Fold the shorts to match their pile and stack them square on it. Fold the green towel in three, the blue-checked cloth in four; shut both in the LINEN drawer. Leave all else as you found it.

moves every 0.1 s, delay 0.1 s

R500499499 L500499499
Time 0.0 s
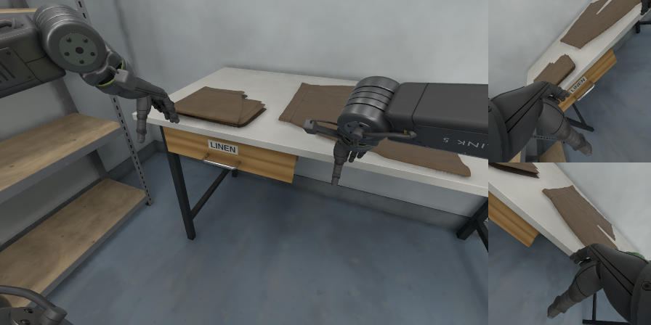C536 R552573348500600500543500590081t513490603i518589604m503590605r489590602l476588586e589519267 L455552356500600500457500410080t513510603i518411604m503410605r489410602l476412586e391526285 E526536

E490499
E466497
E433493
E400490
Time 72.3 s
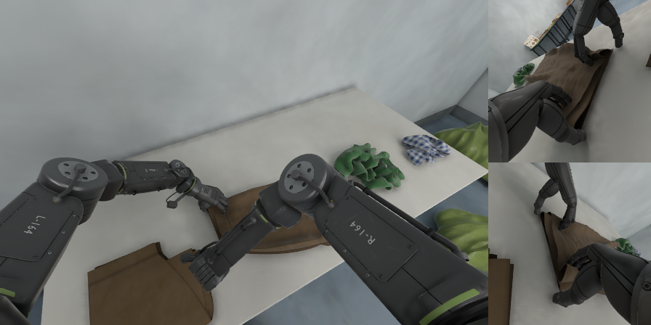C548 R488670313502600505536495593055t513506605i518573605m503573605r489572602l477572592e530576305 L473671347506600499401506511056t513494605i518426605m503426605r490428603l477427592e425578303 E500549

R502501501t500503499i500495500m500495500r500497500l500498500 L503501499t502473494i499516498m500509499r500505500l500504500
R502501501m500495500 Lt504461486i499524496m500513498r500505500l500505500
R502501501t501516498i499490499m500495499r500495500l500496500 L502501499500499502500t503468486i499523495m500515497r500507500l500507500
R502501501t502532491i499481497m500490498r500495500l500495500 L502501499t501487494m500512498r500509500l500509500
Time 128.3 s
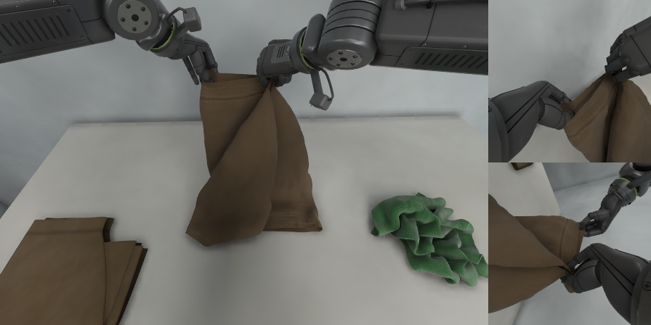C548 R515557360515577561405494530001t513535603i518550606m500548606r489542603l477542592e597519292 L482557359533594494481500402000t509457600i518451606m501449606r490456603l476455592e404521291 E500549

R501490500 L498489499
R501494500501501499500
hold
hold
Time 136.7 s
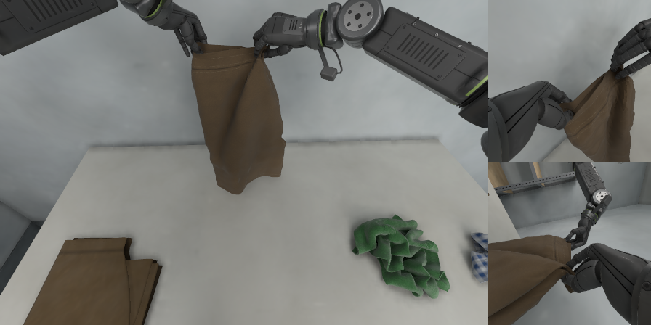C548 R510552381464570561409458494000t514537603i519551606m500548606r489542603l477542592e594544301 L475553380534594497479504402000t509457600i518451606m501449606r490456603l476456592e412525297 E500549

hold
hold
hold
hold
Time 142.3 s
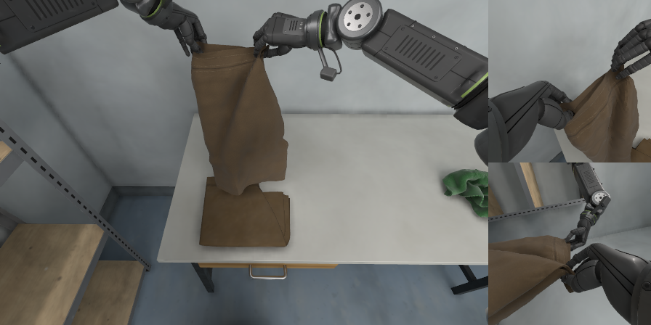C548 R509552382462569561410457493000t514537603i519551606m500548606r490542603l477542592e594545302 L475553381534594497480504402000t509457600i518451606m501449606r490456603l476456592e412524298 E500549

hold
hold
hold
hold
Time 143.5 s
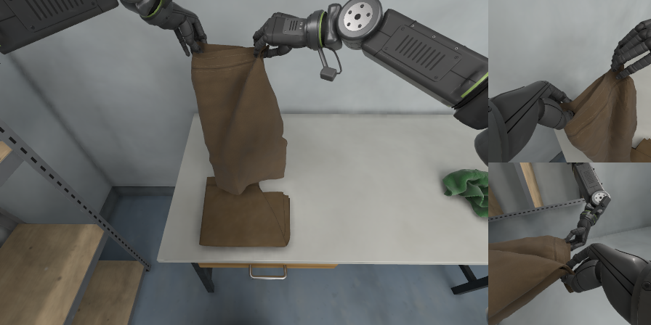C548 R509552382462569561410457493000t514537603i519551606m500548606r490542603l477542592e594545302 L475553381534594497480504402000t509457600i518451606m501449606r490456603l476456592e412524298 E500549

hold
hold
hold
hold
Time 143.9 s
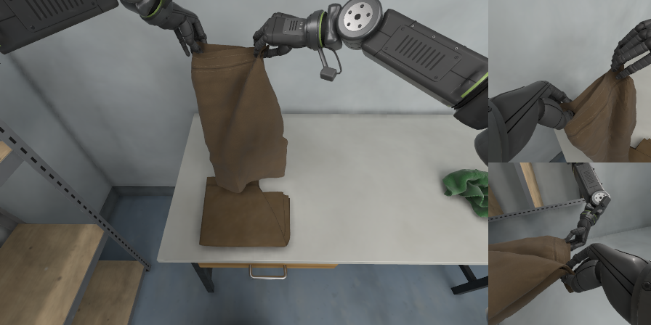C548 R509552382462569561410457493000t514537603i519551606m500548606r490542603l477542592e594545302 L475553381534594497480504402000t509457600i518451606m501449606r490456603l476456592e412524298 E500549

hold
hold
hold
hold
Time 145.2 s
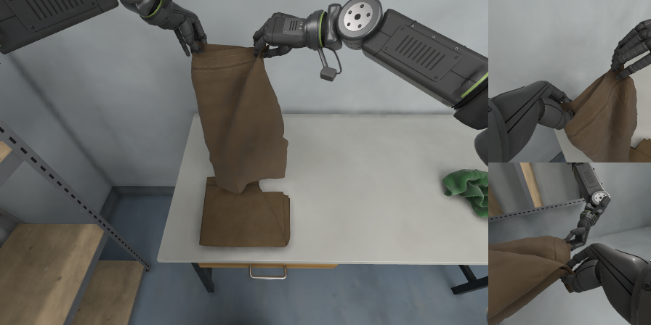C548 R509552382462569561410457493000t514537603i519551606m500548606r490542603l477542592e594545302 L475553381534594497480504402000t509457600i518451606m501449606r490456603l476456592e412524298 E500549

hold
hold
hold
R499496508 L498496508
R497494519 L497494519500499500500
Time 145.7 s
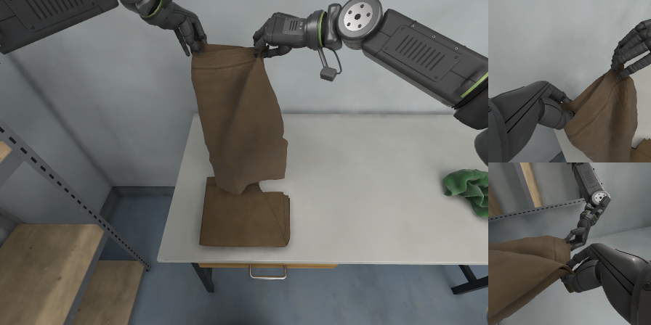C548 R509552382462569561410457493000t514537603i519551606m500548606r490542603l477542592e594545302 L475553381534594497480504402000t509457600i518451606m501449606r490456603l476456592e412524298 E500549

R495494528 L496493529
R494495530 L495494532501498500500
R495498523r500499499 L496497524
R496501511 L497501512500498500500
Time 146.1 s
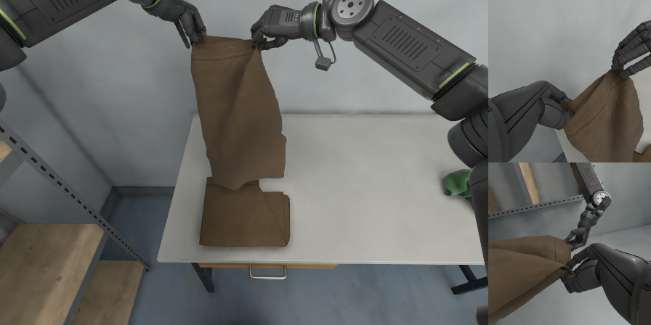C548 R508551390461569561410457493000t514537603i519551606m500548606r490542603l477542592e585546306 L473551390534594497481504402000t509457600i518451606m501449606r490456603l476456592e420526302 E500549

R498510495500501500500 L498510496499499500500
R499517483499501500500 L498518484499500500500
R500522475498500501500e519509492 L499523476499501501500
R499522472497500501500 L499523472498501501500
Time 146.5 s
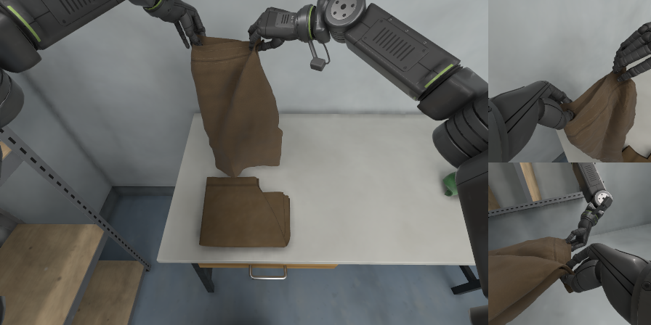C548 R507554392462570561410457493000t514537603i519551606m500547606r490541602l477542592e584548307 L473554392534594497482503402000t509457600i518451606m501449606r490456603l476456592e420528303 E500549

R500520471497500501500 L500521471e478501490
R500519470497500501500 L500520470497501500500e480500489
R500519470496499501500 L500519470497501500500
R500519470496499501500 L500519470496501501500
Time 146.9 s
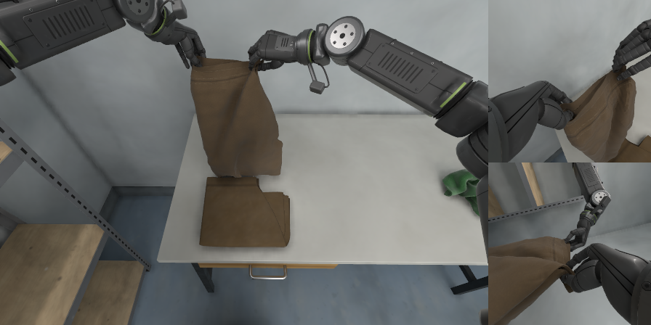C548 R507561384461571559411456495000t514537603i519551606m500547606r490541602l477542592e592550303 L473561384534594495481502402000t509457600i518451606m501449606r490456603l476456592e411528299 E500549

R500520471496500501500 L500520471496501501500
R500520472496500501500 L499521472496502501500
R500521472495500501500 L499521473496502501500
R500520472495500502500e512502491 L500521473495502501500
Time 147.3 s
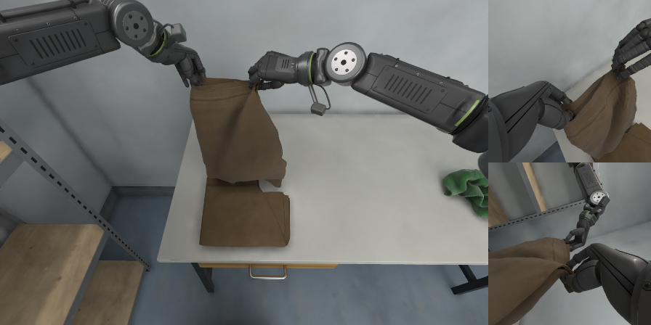C548 R507569373460573555411454497000t514537603i519551606m500547606r490541602l477542592e598551299 L473569373533594491480497402000t509457600i518451606m501449606r490456603l476456592e405529295 E500549

R500520472495500502500 L500520472495502501500e491505495
R501519472495500501500 L500520472495502501500e491503494
R500519472495499501500 L500519471496502501500
R500519471495499501500 L500519471496501501500
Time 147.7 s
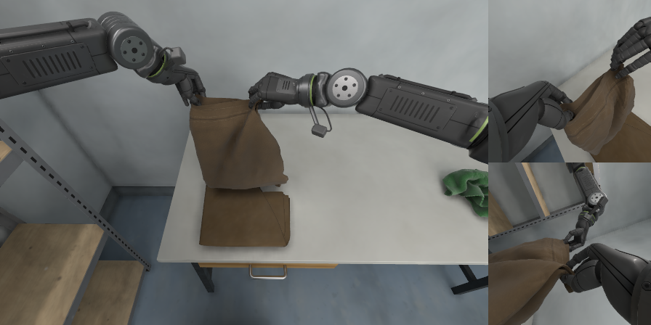C548 R507577363459575551412452500000t514537603i519551606m500547606r490541602l477542592e603551295 L473577363531594485478492403000t509457600i518451606m501449606r490456603l476456592e401531292 E500549

R500518470494500502500 L499518471496501501500
R500517470494500502500 L499518471496501501500
R500517470494500502500 L500518470496502501500
R499516470494500501500 L500517470495502501500
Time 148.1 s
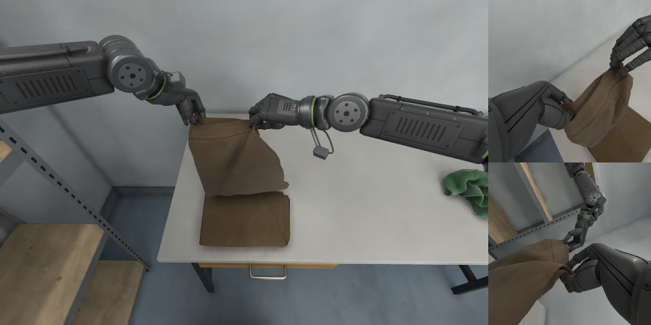C548 R507584354457578546413451502000t514537603i519551606m500547606r490541602l477542592e607551292 L473583354530593480476487404000t509457600i518451606m501449606r490456603l476456592e397532290 E500549

R499515473495500501500 L500515473
R500512476496500501500 L499513476496501500500e494503495
R500509480496500501500 L500510481497501500500e497500497
R500506484 L500506486
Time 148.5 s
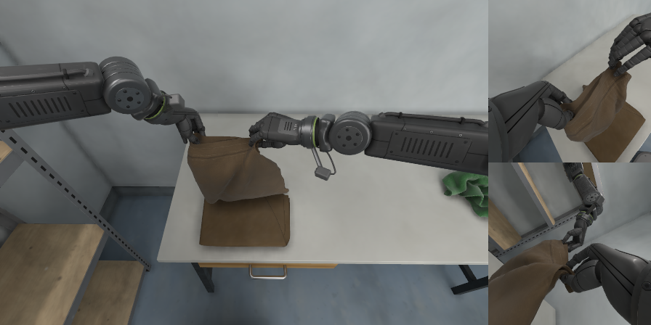C548 R507589346456580542414450505000t514537603i519551606m500547606r490541602l477542592e609549290 L473589345529593476475483405000t509457600i518451606m501449606r490456603l476456592e394534287 E500549

L500503491499501501500
R499501495
hold
hold
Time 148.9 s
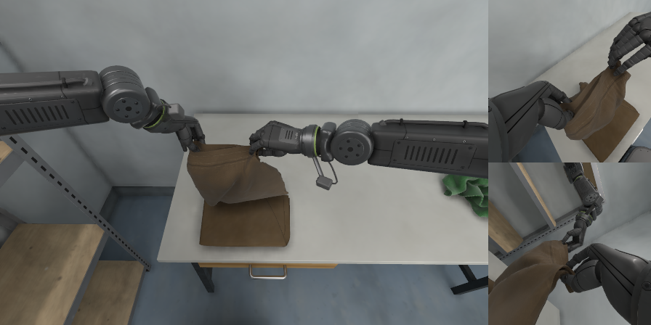C548 R507591341456580540414449507000t514537603i519551606m500547606r490541602l477542592e610547289 L473591341529592474474481405000t509457600i518451606m501449606r490456603l476456592e393534287 E500549

hold
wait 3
R499499497 L500499498
hold
hold
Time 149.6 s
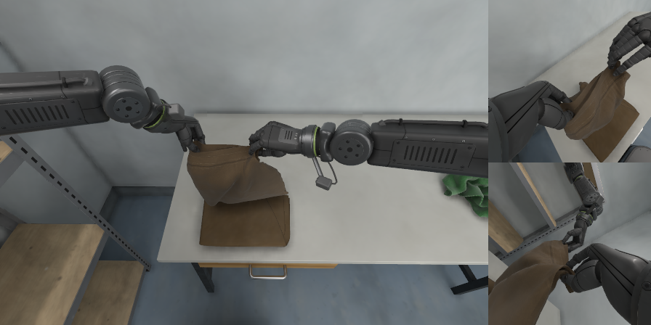C548 R507592341456581539414450507000t514537603i519551606m500547606r490541602l477542592e610547289 L473591341528592473474481405000t509457600i518451606m501449606r490456603l476456592e393534287 E500549

hold
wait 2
R499500493499500500500 L500501494499500500500
R499501488498500501500 L499502489
R498503481497500501500 L499504481498501500500
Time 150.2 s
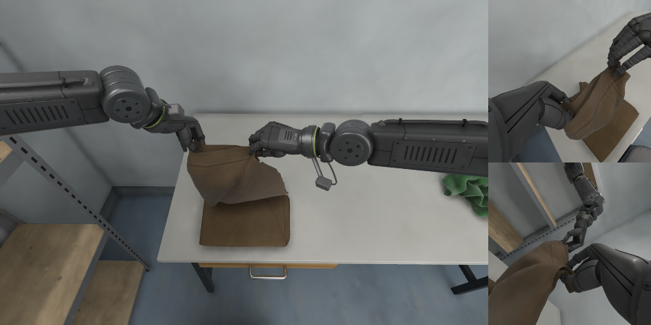C548 R507592340456581539414450507000t514537603i519551606m500547606r490541602l477542592e609546289 L473591340528592473474480405000t509457600i518451606m501449606r490456603l476456592e393534286 E500549

R498505475496500501500 L499506476497501501500
R498506472496500501500 L499507473496502501500
R499507471495500501500 L498507472496502501500
R499507472495500501500e498492499 L499507472496502501500
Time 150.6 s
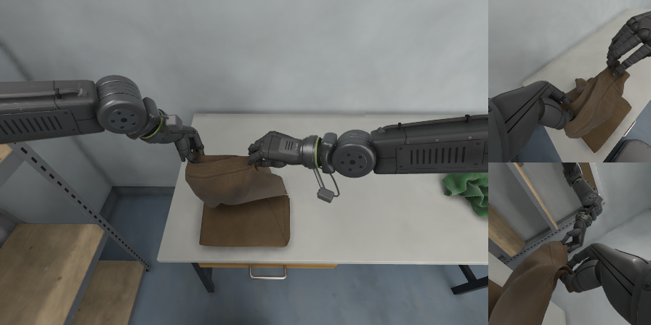C548 R507593333455582536415449508000t514537603i519551606m500547606r490541602l477542592e607536290 L473593333528591470473477406000t509457600i518451606m501449606r490456603l476456592e391535284 E500549

R499507472495500501500e501498498 L499507472496501501500
R499506472495500501500e502500498 L500507472496501501500
R500506471495500501500e503502497 L499507472496501501500
R499506471494500502500e504505497 L499507473495502501500
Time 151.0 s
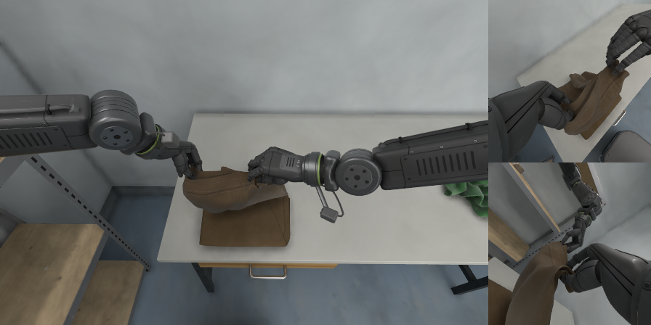C548 R507596324454583531415448512000t514537603i519551606m500547606r490541602l477542592e607533289 L472596324526590465472473408000t509457600i518451606m501449606r490456603l476456592e389536282 E500549

R499506472494500502500e506509496 L500507473495502501500
R500505475494500502500e505510496 L500506475495502501500
R500505478495500501500e504510497 L500505478496501501500
R500504482e503506498 L500504483497501501500
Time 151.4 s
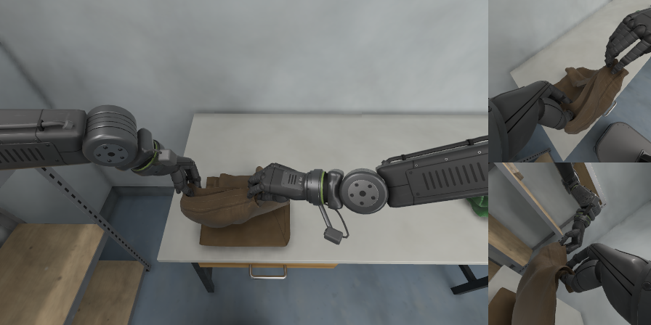C548 R507599315452584526416447515000t514537603i519551606m500547606r490541602l477542592e609535288 L472599315525588460470468410000t509457600i518451606m501449606r490456603l476456592e387537280 E500549

R500502486497499501500e503504498 L500503487498501500500
Re501502499 L500501492
R500500496
hold
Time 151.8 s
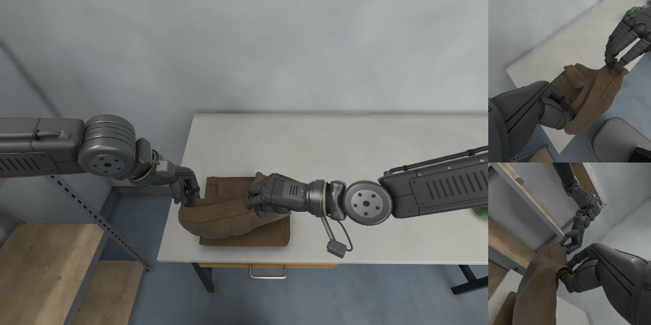C548 R507600310451584522417447517000t514537603i519551606m500547606r490541602l477542592e610536287 L472600310524587457469465411000t509457600i518451606m501449606r490456603l476456592e386537279 E500549

hold
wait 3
R501499499
hold
hold
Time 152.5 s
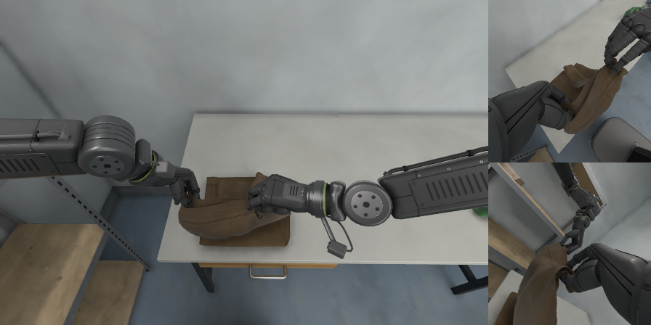C548 R507600310451584522417447517000t514537603i519551606m500547606r490541602l477542592e610536287 L472600310524587457469465412000t509457600i518451606m501449606r490456603l476456592e386537279 E500549

hold
R500495504501501499500 L500496504501500500500
R500490511502502497500 L500491511502499500500
R500484520504502495500 L501484520503499500500
R500480527505502493500 L501480527504499499500
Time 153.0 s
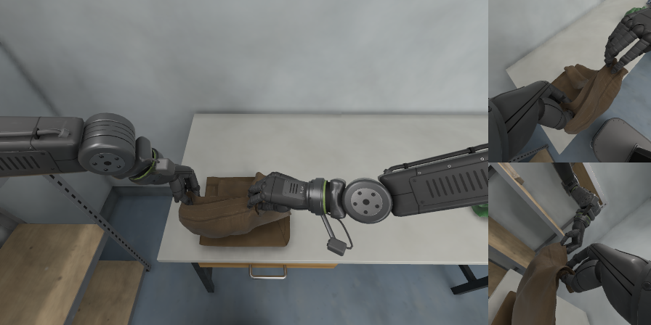C548 R507600311451584523417448517000t514537603i519551606m500547606r490541602l477542592e609534288 L472599311524587458469465411000t509457600i518451606m501449606r490456603l476456592e386537279 E500549

R501477531505503493500 L501477531505498499500e508488506
R501475532505503493500 L501476532506498499500
R501474532505503493500 L502475532506498499500
R502474531506503492500 L502475531506498499500
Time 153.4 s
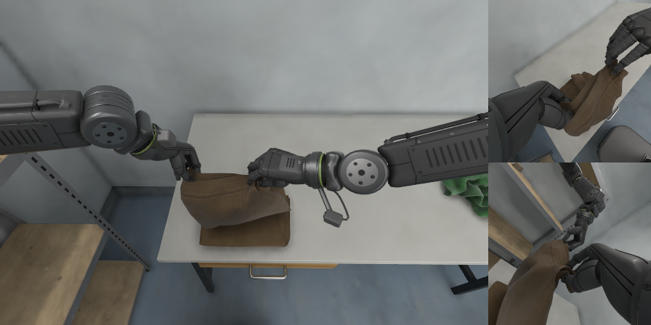C548 R507592322460587529413454517000t514537603i519551606m500547606r490541602l477542592e604523288 L473592322526589463471471409000t509457600i518451606m501449606r490456603l476456592e389533281 E500549

R502475531506503492500 L502475531506498499500
R501475532506504492500 L502475531505498499500
R501475532506505491500 L502475532505498499500
R502474531506506491500 L503475532505498499500
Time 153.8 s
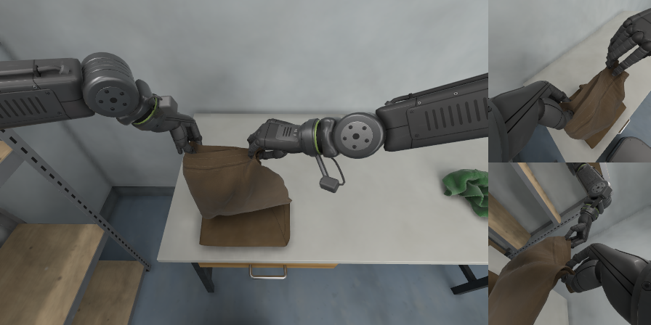C548 R507583334469588536409461516000t514537603i519551606m500547606r490541602l477542592e598513287 L473583334527591470473477407000t509457600i518451606m501449606r490456603l476456592e392531284 E500549

R503474530506506490500 L503474531505498499500
R503473530506506491500 L504474530505498499500e514490510
R503474531506506490500 L504474530505498499500e515490510
R504474531506506491500 L504474531505498499500e516491511
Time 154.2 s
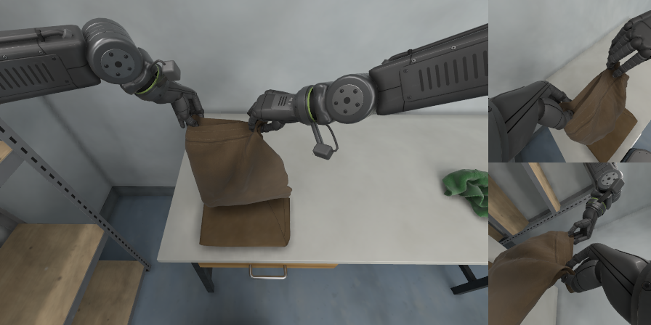C548 R508575345482588544407470520000t514536603i519551606m500547606r490541602l477542592e589502285 L474574346529592475475482405000t509457600i518451606m501449606r490456603l476456592e396528287 E500549

R504475531506505491500 L504475532505498499500e516494512
R504475531506505491500 L505476532505498499500e517495512
R504476532505507491500e476491502 L505477532506498499500e518495512
R505477533504508491500e476494504 L505477532506498499500
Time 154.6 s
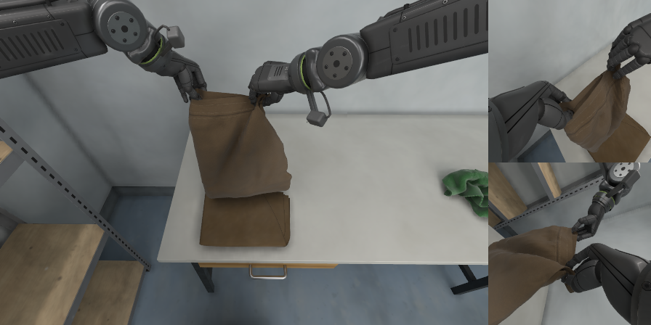C548 R510566357494586551405479524000t514536603i519551606m500548606r490541602l477542592e580496284 L476566357531593481476488404000t509457600i518451606m501449606r490456603l476456592e402525291 E500549

R505478533504509491500e478497507 L505477532506498499500
R506478533503509492500 L505478533506498499500
R506479534503509492500 L505478533506498499500
R506479534503509492500e487510516 L506479533506497499500
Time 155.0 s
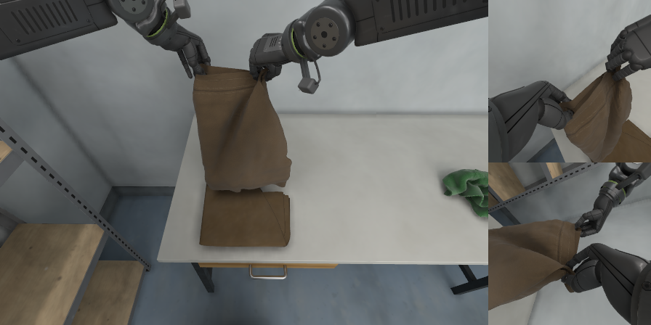C548 R511558369508583555406488532000t514536603i519551606m500548606r490541602l477542592e573494286 L478558369532594487478494403000t509457600i518451606m501449606r490456603l476456592e408523295 E500549

R506482531503508493500e490513517 L505481530506497499500
R506484527503507494500e493514516 L505484526505498499500
R506488520502506495500e494513514 L503487520504499499500
R505491514502505496500e495510511 L502490514503499499500
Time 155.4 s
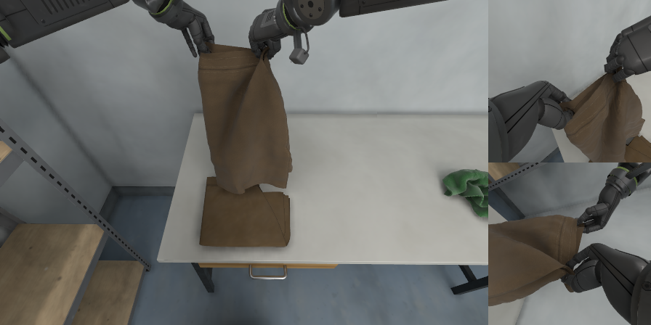C548 R512552380518581556408494539000t514536603i519551606m500548606r490541602l477542592e569497290 L479552379533594493480500402000t509457600i518451606m501449606r490456603l476456592e416523299 E500549

R504495508e497508508 L500494507
Re498505505
hold
hold
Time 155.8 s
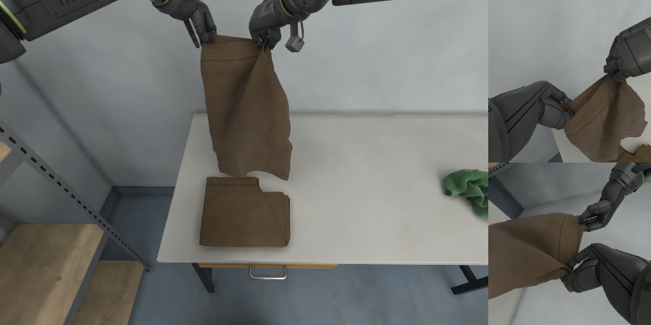C548 R513549385524579556410497544000t514536603i519551606m500548606r490541602l477542592e568499292 L480549385534594496481503402000t509457600i518451606m501449606r490456603l476456592e420523301 E500549

hold
hold
hold
hold
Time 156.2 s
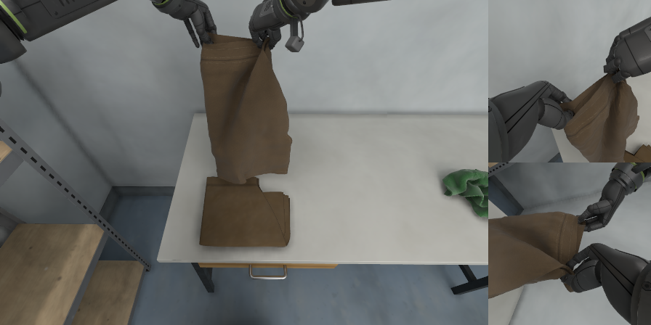C548 R513549385525579556410497544000t514536603i519551606m500548606r490541602l477542592e568499292 L480549385534594496481503402000t509457600i518451606m501449606r490456603l476456592e420523301 E500549

hold
hold
hold
hold
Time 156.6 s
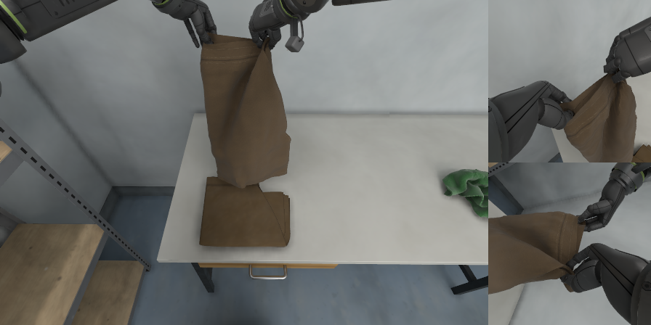C548 R513549385525579557410497544000t514536603i519551606m500548606r490541602l477542592e568499292 L480549385534594496481503402000t509457600i518451606m501449606r490456603l476456592e420523301 E500549

hold
hold
hold
hold
